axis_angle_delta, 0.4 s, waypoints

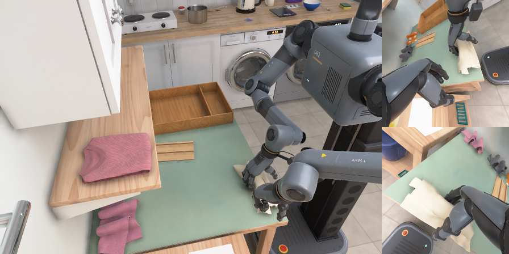R 336 106 856, -31 -1 -95, 95 4 -31, 84, tips 17 -3 124, 28 97 125, 6 97 125, -17 97 121. L 393 296 962, -10 19 -98, -43 88 21, 43, tips 17 -17 124, 26 -77 125, 6 -76 125, -13 -40 67. Base. Camera 681 720 1699, -9 -76 -64, -99 16 -5

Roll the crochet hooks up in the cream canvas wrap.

right position: -1.3 -0.1 0.0; rotation: -0.23 -0.53 -0.82 0.8; gripper: 8.3; thumb: 0.0 0.0 0.0; index: 0.0 -0.1 0.0; middle: 0.0 -0.1 -0.1; ring: 0.1 -0.1 0.0
left rotation: -0.43 -0.26 0.86 0.7; gripper: 4.3; thumb: 0.0 0.0 0.0; index: 0.0 0.0 0.0; middle: 0.0 0.0 0.0; ring: 0.0 0.0 0.0
base: 0.0 0.0 0.0
